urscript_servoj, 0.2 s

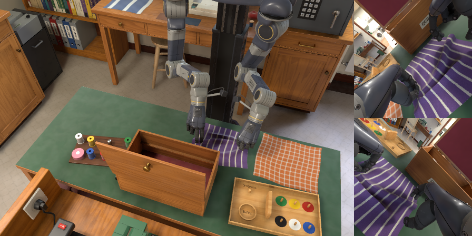R joints -25 16 -19 99 -11 -80 26, 431 52 40, 0 0 -100, 95 30 0, 57, tips 15 11 124, 24 83 126, 6 83 126, -10 40 66, -22 39 60. L joints 75 -13 -52 115 11 -76 -35, 407 235 14, 1 0 -100, -99 15 -2, 0, tips 16 -35 123, 23 -43 123, 5 -44 124, -10 -43 56, -22 -42 51. Torso joints 582. Base. Camera 1195 304 1040, -60 -28 -75, -41 91 -2
servoj([-0.4327, 0.2766, -0.3384, 1.7227, -0.1968, -1.4006, 0.4587]) # right
rq_move(104) # right
set_thumb([0.015, 0.011, 0.124]) # right
set_index([0.024, 0.083, 0.126]) # right
set_middle([0.006, 0.083, 0.126]) # right
set_ring([-0.010, 0.040, 0.066]) # right
set_little([-0.022, 0.039, 0.060]) # right
servoj([1.3048, -0.2285, -0.9023, 2.0157, 0.1934, -1.3222, -0.6140]) # left
rq_move(255) # left
set_thumb([0.016, -0.035, 0.123]) # left
set_index([0.023, -0.043, 0.123]) # left
set_middle([0.005, -0.044, 0.124]) # left
set_ring([-0.010, -0.043, 0.056]) # left
set_little([-0.022, -0.042, 0.051]) # left
set_torso([0.582])
set_base([0.000, 0.000, 0.0000])

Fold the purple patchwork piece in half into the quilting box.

servoj([-0.4278, 0.2763, -0.3376, 1.7037, -0.1844, -1.3765, 0.4416]) # right
rq_move(101) # right
set_thumb([0.015, 0.010, 0.124]) # right
set_middle([0.006, 0.084, 0.126]) # right
set_little([-0.021, 0.040, 0.059]) # right
servoj([1.3057, -0.2318, -0.8972, 2.0082, 0.1945, -1.3166, -0.6210]) # left
set_thumb([0.016, -0.043, 0.120]) # left
set_index([0.022, -0.040, 0.122]) # left
set_middle([0.005, -0.040, 0.122]) # left
set_ring([-0.010, -0.042, 0.056]) # left
set_base([0.000, 0.000, 0.0002])
